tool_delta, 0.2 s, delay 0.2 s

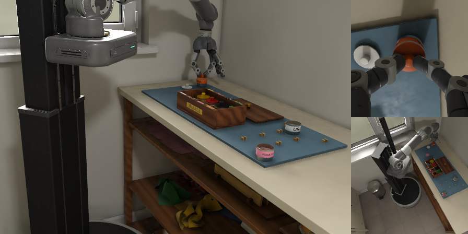R 148 435 1897, -1 100 -1, 96 2 29, 9, tips 0 -18 175, 30 98 175, 0 14 177, -30 94 176. Base. Camera 516, 1 33 94, 100 -4 0

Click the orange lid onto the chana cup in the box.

R430481429499500533491t500516494m500475489r500500500 B500500500
